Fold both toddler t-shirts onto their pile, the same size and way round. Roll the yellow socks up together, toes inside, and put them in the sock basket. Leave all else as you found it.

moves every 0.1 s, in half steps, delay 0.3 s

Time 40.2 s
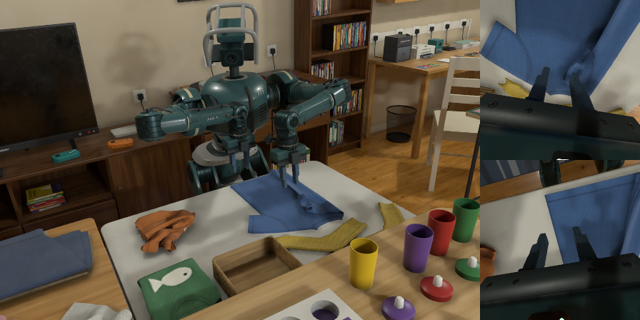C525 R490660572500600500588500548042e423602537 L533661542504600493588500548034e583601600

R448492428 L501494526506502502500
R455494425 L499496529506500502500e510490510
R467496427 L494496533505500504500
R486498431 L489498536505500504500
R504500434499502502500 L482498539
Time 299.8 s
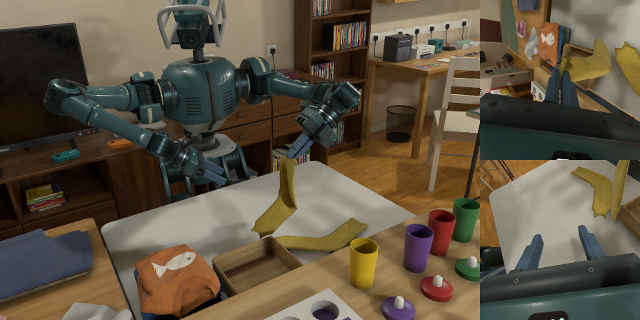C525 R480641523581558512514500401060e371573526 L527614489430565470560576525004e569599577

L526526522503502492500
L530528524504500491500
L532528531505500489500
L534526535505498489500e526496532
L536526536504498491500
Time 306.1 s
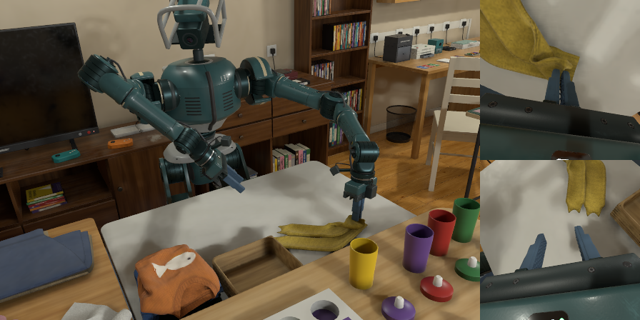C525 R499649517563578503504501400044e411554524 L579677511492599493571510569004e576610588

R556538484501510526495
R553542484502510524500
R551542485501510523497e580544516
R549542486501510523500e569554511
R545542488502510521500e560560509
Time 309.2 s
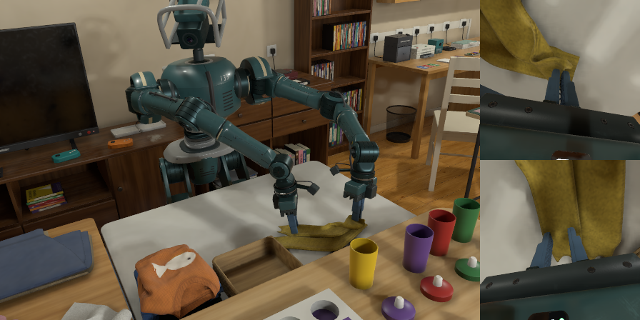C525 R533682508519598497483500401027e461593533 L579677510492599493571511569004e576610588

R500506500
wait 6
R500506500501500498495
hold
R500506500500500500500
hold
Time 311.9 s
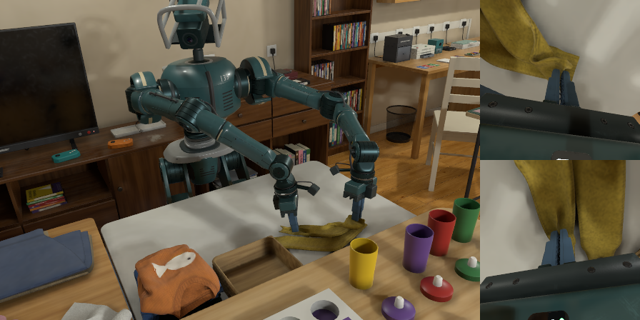C525 R534682508519598497483500401003e461593533 L579677511492599493571511569004e576610588

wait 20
R499508502
hold
R499506502
hold
hold
hold
hold
hold
hold
hold
hold
hold
hold
hold
hold
R499508502
hold
R499506502
hold
hold
hold
hold
hold
hold
hold
hold
R500498500
R500496500
R498492499e493500493
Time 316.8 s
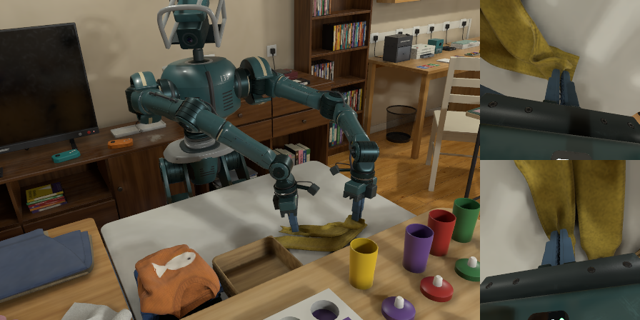C525 R534682508519598496483500401003e461593533 L579677511492599493571511569004e576610588

R498486496e488500489
R496486492e493500490
R495488489e491500491
R494488481e488506489
R490488470500500497500e480508483
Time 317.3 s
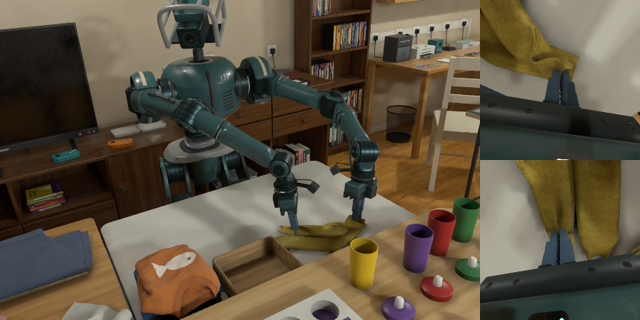C525 R533680507519598497483500401003e459593531 L579677510492599493571511569004e576609588

R485492462e475512480
R487494461499500494500e476516482 Le500502500
R487498461e481518486
R487502463500500497500e484518491
R488504469
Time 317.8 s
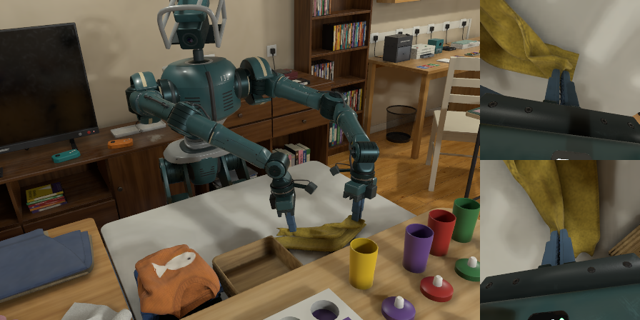C525 R530677498522597496483500401003e454595527 L579677510492599493571511569004e576610588

R490506476500500497500
R497508488
R500508497
R502508504
R503510507
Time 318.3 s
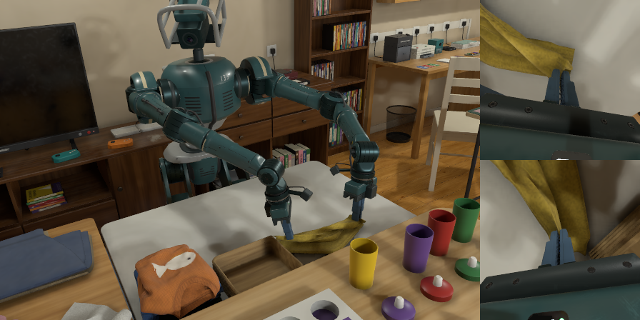C525 R527678492524597496483500401003e451599525 L579677510492599493571511569004e576610588

R503510510
R503508510
R503504507
hold
hold
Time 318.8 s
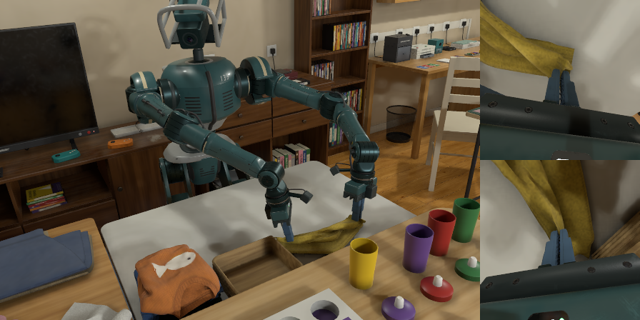C525 R528680494524597496483500401003e452600526 L579677511492599493571511569004e576610588

hold
R500494500 L500494500
R500488500 L500488500499498502500
R500482497500500497500 L500482500
R500480497 L500478500499498502500
R500478497500500497500 L498476496496498502500
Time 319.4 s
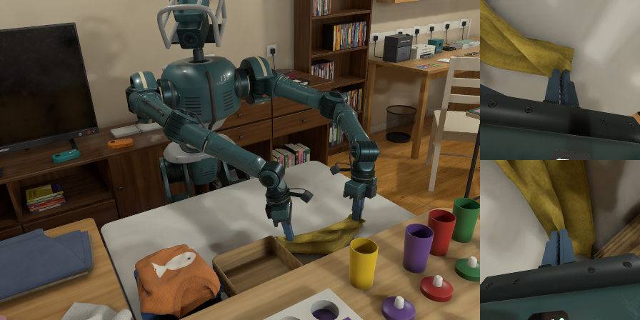C525 R528679494524597496483500401003e451599526 L579676511492599492571511570004e577609589

R500478497499500494500 L499476494
R500476493499500494500 L499478494498498503500
R502474484497500493500 L500478490496498505500
R503474472499500492500 L500478483496496505500
R503474462500500490500 L498476476495496504500
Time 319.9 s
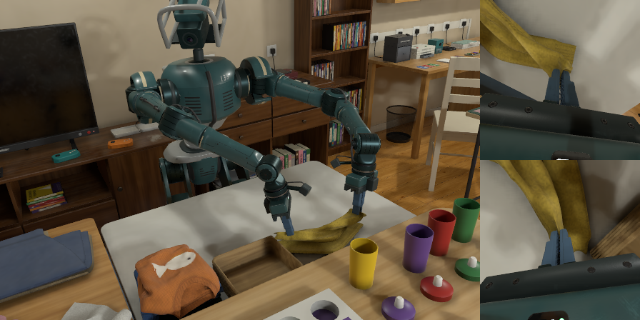C525 R528673493528596495483500401003e448595523 L579669509490599490569515571004e578607590

R500478463500500490500 L496480475495496504500
R501486471498500489500 L497486480495498504500
R502494484 L498494489498498503500
hold
R500498500
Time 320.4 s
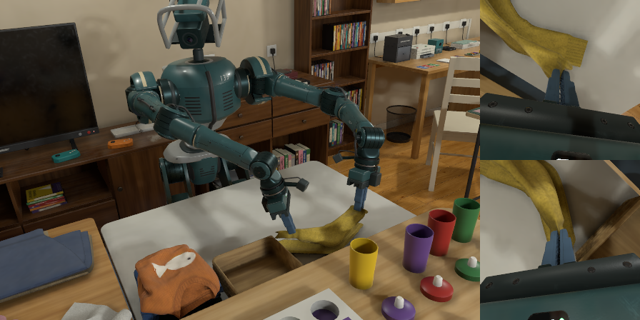C525 R528667484537593494483500401003e445594522 L579664504486598485566520572004e576606587

hold
hold
hold
hold
hold
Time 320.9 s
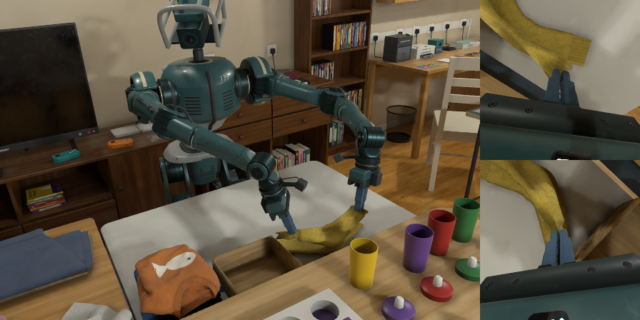C525 R528667484537593494483500401003e445594522 L578664504486598485566521572004e576606586

hold
R500506500 L497506500
R502512501 L494512498501498498500
R500516503500500503500 L491516499504498495500
R499516504 L490520500504498495500
R498520506499498504500 L490524503504498495500
R497522508501498506500 L489526505506496495500
R496524509 L488526506506498495500
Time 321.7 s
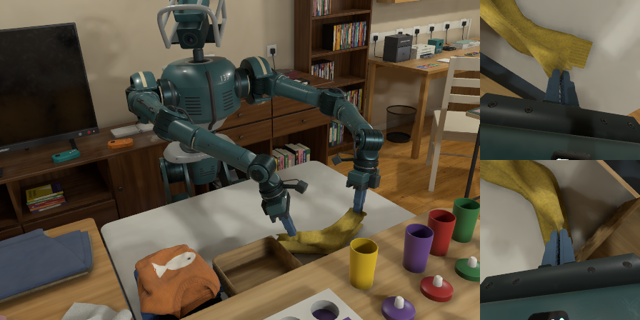C525 R528670484536593494483500401003e446596522 L577667504488598487566518573004e575607586

R493524510500502503500 L489530512506500495500
R492522511501502506500 L489528515505500496500
R493520513501500506500 L492526514505500496500
R496516509 L495522511
R498514506500500503500 L495516506502500497500
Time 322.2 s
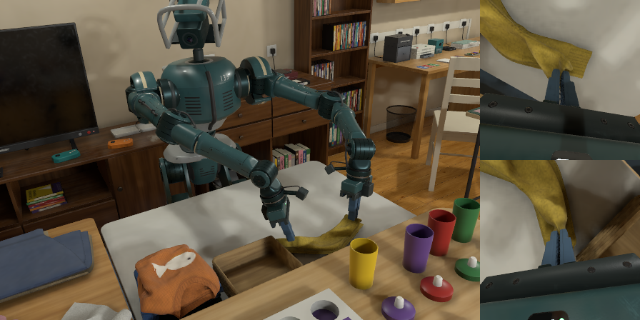C525 R527676487532594494483500401003e447599523 L574674506493599492565511575004e574609585

R498510503500500503500 L498512506
R498508503 L499510504
R499504502
hold
hold
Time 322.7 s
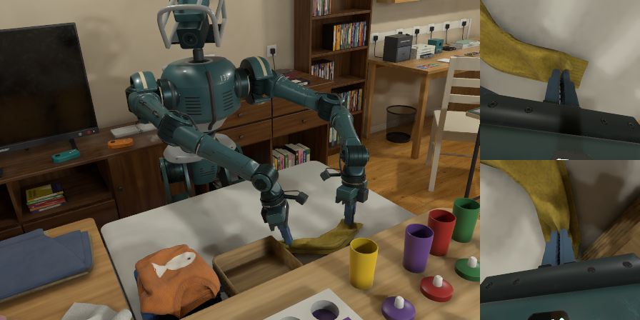C525 R526679489529595495483500401003e448600523 L573679508495600494565508575004e574611586

R500500500500500500513 L502500504500500500512
R500500500500500500525 L506500509500500500524
L509500511
L510500510
hold
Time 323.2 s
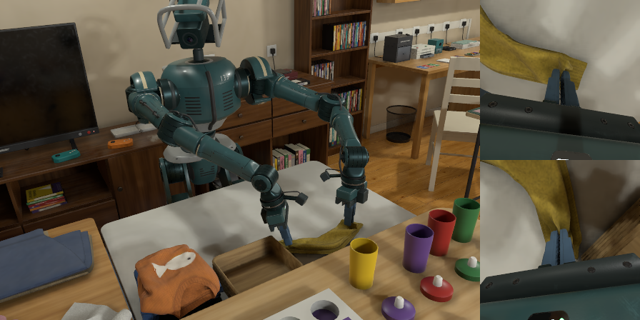C525 R526680489529595495483500401007e448600523 L573679509495600494565508575013e575611587

L502502501
hold
L500500500
R500498500 L500498500
R500492500 L500496500501500498500
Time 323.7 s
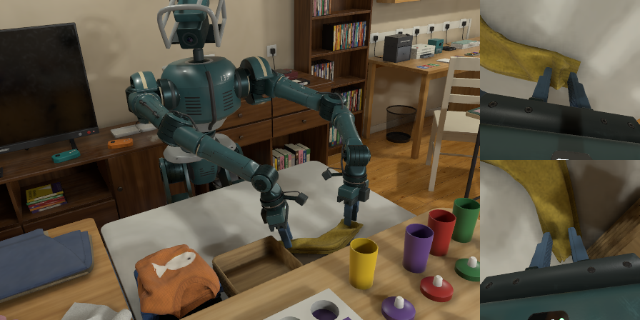C525 R526680489529595495483500401028e448600523 L575680511495600494565508575028e576611588

R497484500 L502492501
R494476501 L502488501504498498500
R492472501 L503488502504498498500
R486466502 L503488502504500498500
R481464506500500497510 L503488502504500498500
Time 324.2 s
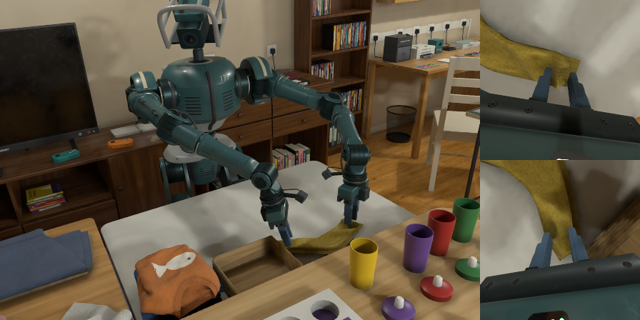C525 R526676489529595495483500401028e446598522 L575678511497600496565505576028e576610588

R469460512500496493500 L503488502504500498500
R456456523500494490514e430440477 L503490502502500497500
R442454532498494489500 L504490505502500497500
R431456541499492487508 L505490506504500498500
R425462545499492487500 L505492504
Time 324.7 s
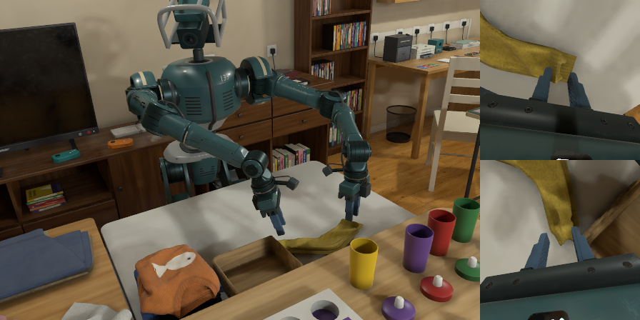C525 R517665493535594495486500401045e435586517 L576675511499600498565502576028e575608587

R429470543501492486507 L502496501501500498500
R433476541501494486500 L502496501
R437480539499494484506
R443484538501494486500e415498505 L500496500
R448488534502494487503e419510506
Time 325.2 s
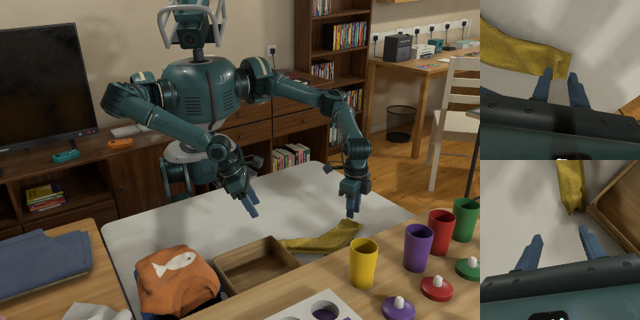C525 R499656504548588496492500400065e409573516 L577673512500600500565500576028e575607587

R454492529501494488500e426520506
R465494524499496492500e436526506
R481498513501498496500
hold
R500500500
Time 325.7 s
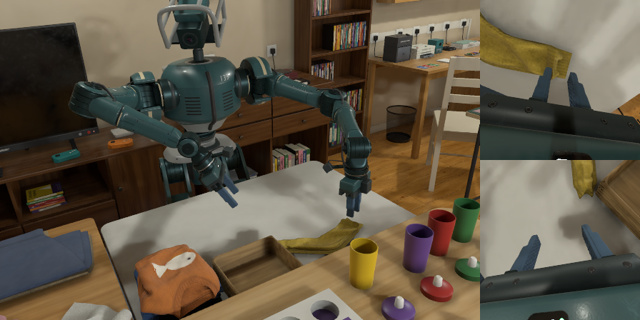C525 R487653512557582498497500400070e389575517 L577673512500600500565500576028e576607587

hold
L500500500500500500505
L498502499
L497506500499500502509
L496512499495500504500
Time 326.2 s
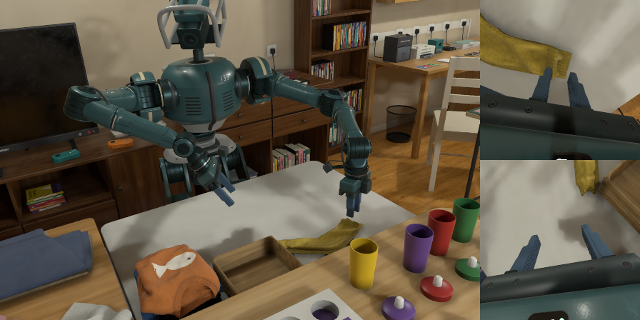C525 R486653512557582499497500400070e387576518 L577673512500600500565500576033e576607587

L498514499495500504504
L498516499495500504500
L500520500495500504500
L500522500
L500520500499500502500
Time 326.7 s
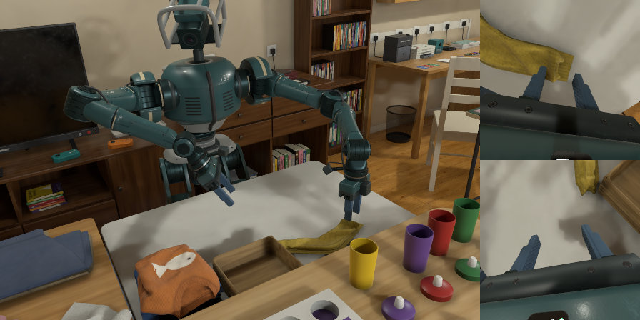C525 R486653512557582499497500400070e387576518 L576676512497600496565505576044e576609588

L500520500
L500516500499500502500
L500510500
L500502500
hold
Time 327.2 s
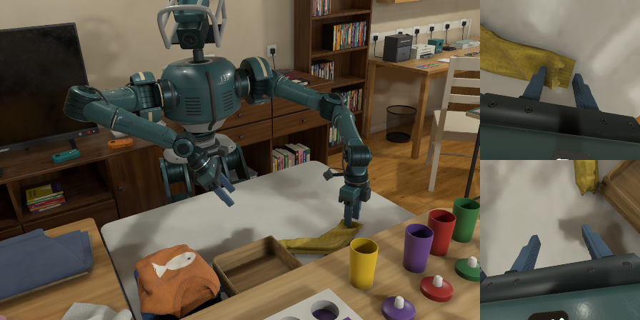C525 R486653512557582499497500400070e387576518 L576681512496600495565506576044e576612589

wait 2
L500502500
L500506500
L500508500
L500508500
L498506499
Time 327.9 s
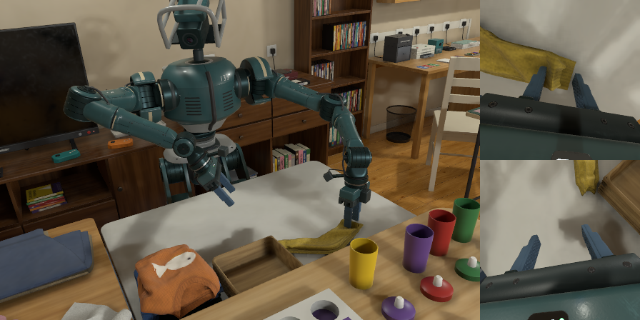C525 R486653512557582499497500400070e387576518 L576682512495600495565507576044e576612589

L498506499
L500508500
L500508500
L500508500
hold
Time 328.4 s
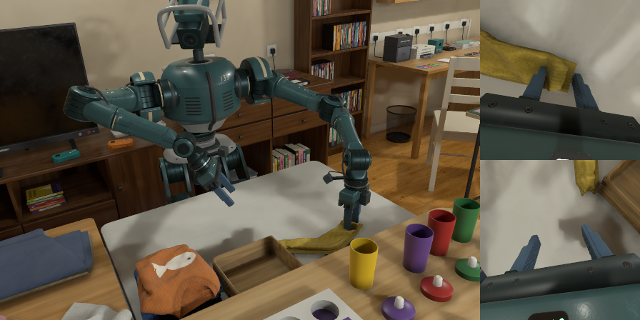C525 R486653512557582499497500400070e387576518 L576683512495600495565507576044e575613588

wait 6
L500508500500500500494
hold
hold
hold
L500508503501500498493
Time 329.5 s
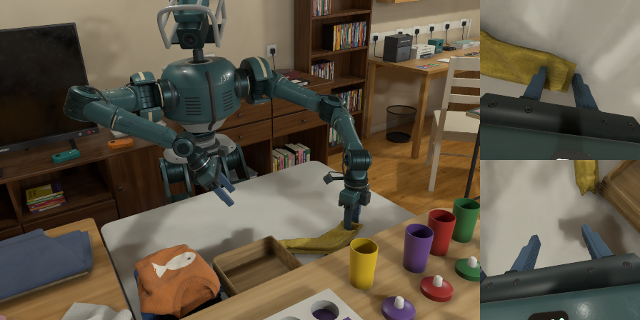C525 R486653512557582499497500400070e387576518 L576683512495600494565508576039e575613588

hold
hold
hold
L502508504503500500494
hold
hold
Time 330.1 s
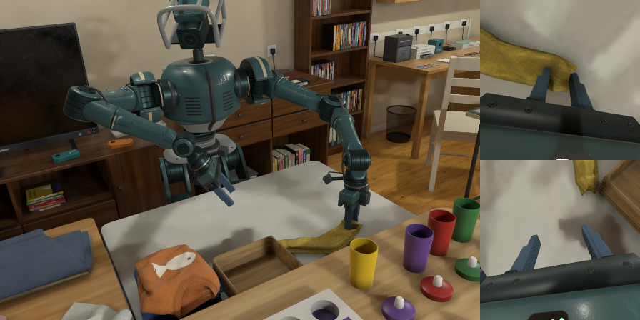C525 R486653512557582499497500400070e387576518 L576683512495600494565508576032e575613588

hold
L500508503501500498493
hold
L502510504503500500500
hold
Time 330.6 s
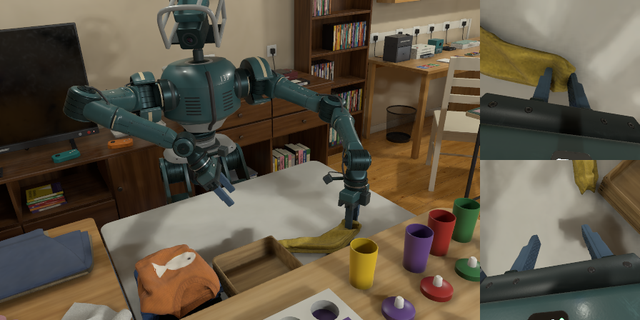C525 R486653512557582499497500400070e387576518 L576683511495600494565508576020e575613588

L502508504503500500493
hold
hold
hold
L502510504501500498493
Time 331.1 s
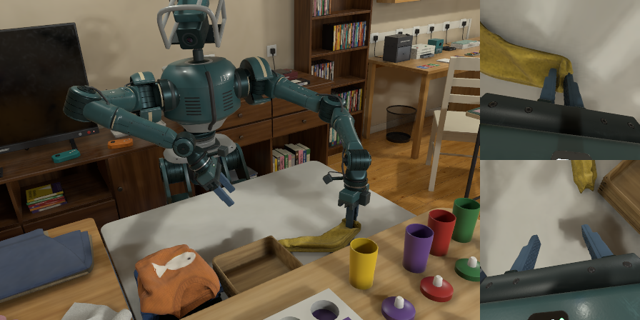C525 R486653512557582499497500400070e387576518 L576683512495600494565507576014e575613588

L502510504501500498493
hold
L502508504
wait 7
L503510502
hold
L502508504
hold
hold
hold
hold
hold
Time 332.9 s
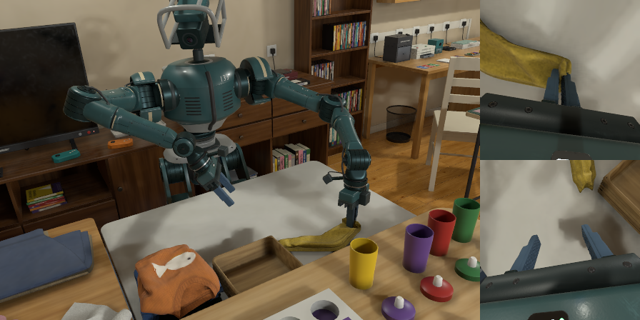C525 R486653512557582499497500400070e387576518 L576683512496600494565507576006e575613588

L500510503
hold
hold
hold
L502508504
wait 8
L500510503
hold
hold
hold
L502508504
hold
hold
hold
hold
hold
hold
L502510501
hold
hold
L502508504
hold
hold
hold
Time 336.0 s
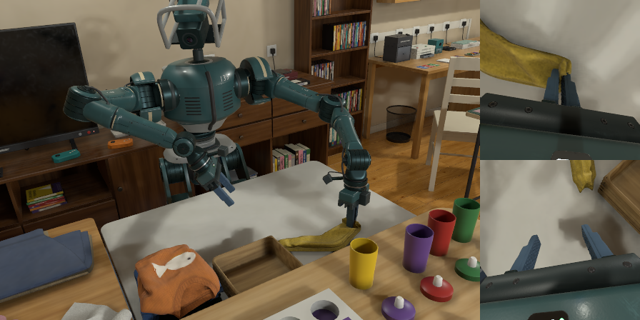C525 R486653512557582499497500400070e387576518 L576683512496600494565507576006e575613588

hold
L500510503
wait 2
L502490501502500501500
L500478503
L497466500499500502500
L494456498
L494450498498500503500
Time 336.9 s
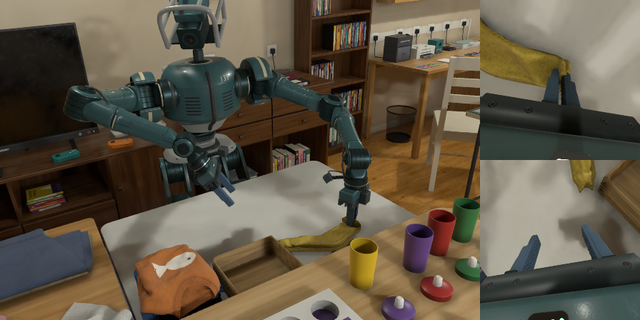C525 R486653512557582499497500400070e387576518 L576681512495600495565507576006e576612589

L492448497
L490446497499500502500
L487444498499500502500
L484444498498500503500
L481446496498498503500
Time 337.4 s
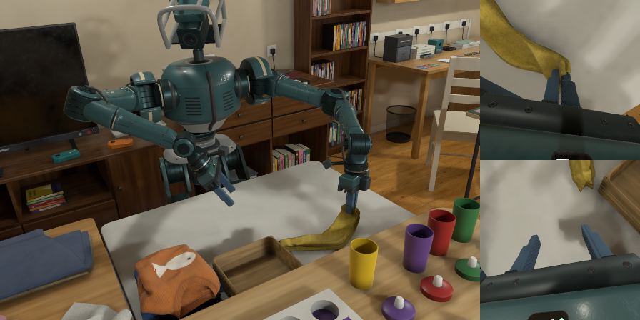C525 R486653512557582499497500400070e387576518 L574666511493600493565510576006e578606590

L478448496
L477452498499498502500
L478458496
L482464497499500502500
L488478499
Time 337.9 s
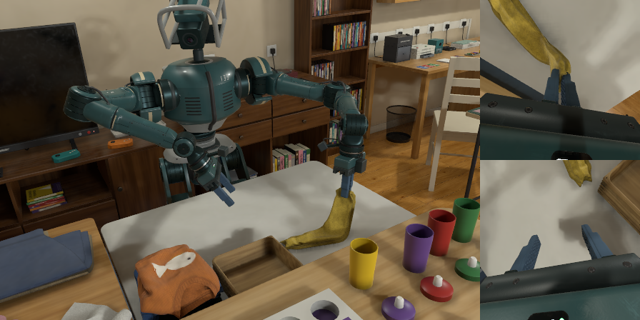C525 R486653512557582499497500400070e387576518 L568652511492599491563512576006e579601591

hold
hold
hold
hold
hold
hold
